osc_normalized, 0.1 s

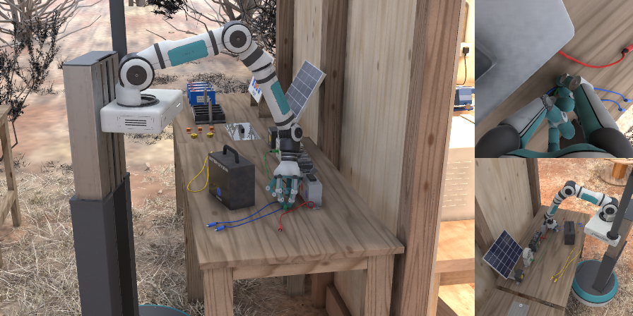R 571 72 11, -1 -41 -91, -95 -27 13, 34, tips 0 32 91, 18 -5 150, 9 14 148, -16 22 108, 18 6 106. Base. Camera 719 -1948 897, -15 93 -33, 99 16 -1

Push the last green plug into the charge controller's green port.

[0.000, 0.000, 0.000, 0.000, 0.000, 0.000, 0.78, 0.000, 0.000, 0.000, -0.020, 0.009, -0.009, -0.015, -0.015, -0.007, 0.000, 0.000, 0.000, 0.000, 0.000, 0.000, 0.000, 0.000, 0.000]
